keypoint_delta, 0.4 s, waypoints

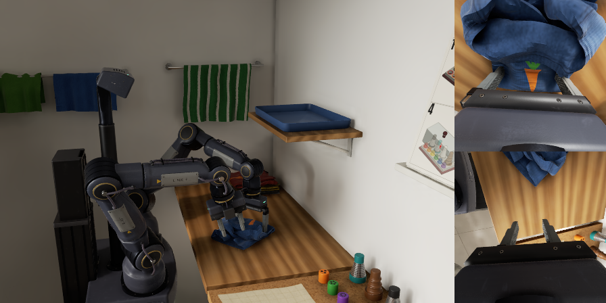R 12 594 1208, 21 94 26, 95 -25 17, 50. L 85 708 1474, 0 100 0, -80 0 60, 109. Base. Camera 729, 0 27 96, 100 1 0

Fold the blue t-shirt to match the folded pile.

R500500500 L510502516484499476515501529 B500500500
